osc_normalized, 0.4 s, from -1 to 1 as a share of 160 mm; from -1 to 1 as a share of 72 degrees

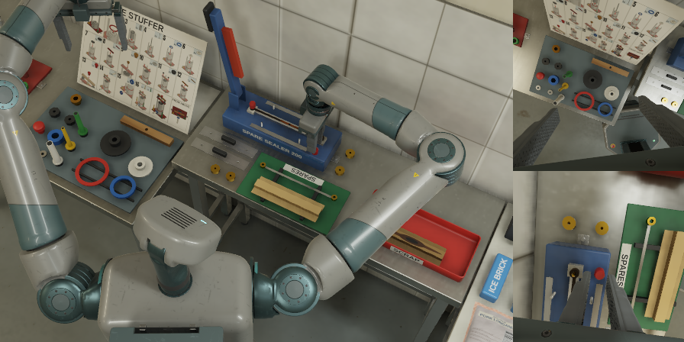R 567 -319 914, 1 1 -100, -87 50 0, 26. L 681 230 1192, 0 0 -100, 0 -100 0, 128. Base. Camera -488 -181 2447, 53 1 -85, 0 -100 -2

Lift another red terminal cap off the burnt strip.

[0.338, 0.387, 0.156, 0.089, -0.050, 0.000, 0.59, -0.002, -0.001, 0.001, 0.000, 0.000, 0.000, -1.00, 0.000, 0.000, 0.000]
